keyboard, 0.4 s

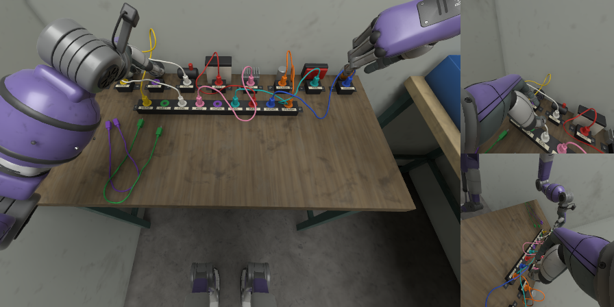R 239 235 302, -4 91 41, -99 1 -14, 14, tips 15 27 124, 15 68 126, 6 43 74, -10 40 66. L -185 309 404, 42 78 46, 73 1 -68, 15, tips 15 -26 124, 15 -68 125, 6 -43 74, -10 -40 66. Base. Head 0 62. Camera 483, 0 88 47, 100 0 0

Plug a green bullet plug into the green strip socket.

R> x1 L> a7 f30 s32 k1 q16 j1 x1
